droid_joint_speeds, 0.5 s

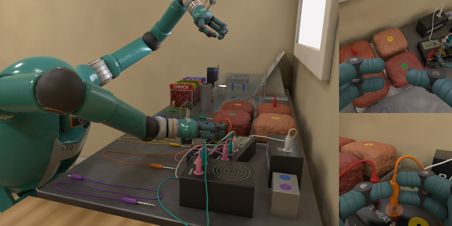R joints 124 50 -108 107 -15 -56 -150, 674 29 81, 88 48 -6, 48 -87 8, 3, tips 0 -11 129, 12 9 131, -12 9 130. L joints 145 92 -75 89 -72 75 -83, 597 289 349, 66 -35 -67, -47 -88 0, 22, tips 0 20 130, 12 -19 131, -12 -20 131. Torso joints 352. Base. Camera 803 -780 346, -34 90 -26, 94 35 -1

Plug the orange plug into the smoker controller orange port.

[-0.07, -0.04, -0.02, -0.05, -0.02, 0.01, 0.01, 1.00, 0.000, 0.000, 0.000, 0.000, 0.000, 0.000, 0.000, 0.000, 0.000, 0.00, -0.01, 0.00, -0.01, 0.00, 0.00, -0.01, 0.83, 0.000, 0.000, 0.000, 0.000, 0.000, 0.000, 0.000, 0.000, 0.000, 0.000, 0.000, 0.000, 0.000]
